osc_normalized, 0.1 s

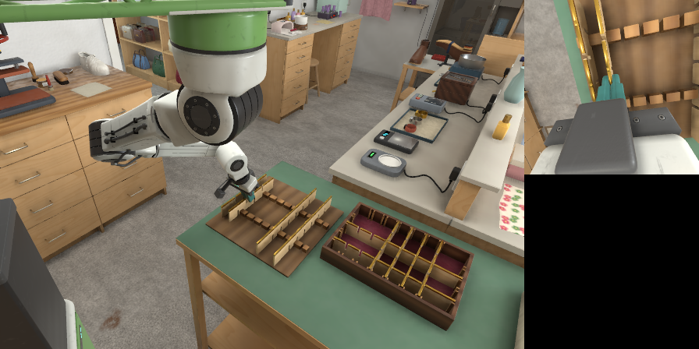R 543 318 872, 36 17 -92, 42 -91 0, 4. Base. Camera 151 -481 1616, 39 71 -59, 89 -45 4

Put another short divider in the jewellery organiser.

[0.000, 0.000, 0.039, 0.000, 0.000, 0.000, 1.00, 0.000, 0.000, 0.000]
